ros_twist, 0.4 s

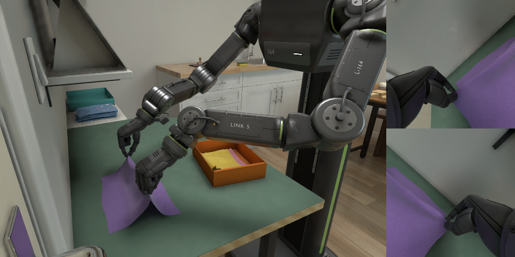R 626 -110 77, 15 1 -99, 99 3 15, 0, tips 12 34 104, 14 45 105, 6 38 53, -8 36 47, -18 35 43. L 620 114 78, 15 0 -99, -99 -3 -15, 0, tips 14 -34 103, 14 -45 104, 5 -37 52, -8 -36 47, -18 -35 42. Base. Camera 719 611 435, -38 -85 -37, -91 41 -1

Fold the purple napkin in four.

right_twist: {linear: {x: -0.022, y: 0.000, z: 0.041}, angular: {x: -0.01, y: -0.14, z: -0.03}}
right_gripper: {position: 0.000}
right_thumb: {thumb_x: 0.000, thumb_y: 0.000, thumb_z: 0.000}
right_index: {index_x: 0.000, index_y: 0.000, index_z: 0.000}
right_middle: {middle_x: 0.000, middle_y: 0.000, middle_z: 0.000}
right_ring: {ring_x: 0.000, ring_y: 0.000, ring_z: 0.000}
right_little: {little_x: 0.000, little_y: 0.000, little_z: 0.000}
left_twist: {linear: {x: -0.024, y: -0.001, z: 0.040}, angular: {x: 0.00, y: -0.14, z: 0.00}}
left_gripper: {position: 0.000}
left_thumb: {thumb_x: 0.000, thumb_y: 0.000, thumb_z: 0.000}
left_index: {index_x: 0.000, index_y: 0.000, index_z: 0.000}
left_middle: {middle_x: 0.000, middle_y: 0.000, middle_z: 0.000}
left_ring: {ring_x: 0.000, ring_y: 0.000, ring_z: 0.000}
left_little: {little_x: 0.000, little_y: 0.000, little_z: 0.000}
cmd_vel: {linear: {x: 0.000, y: 0.000}, angular: {z: 0.000}}
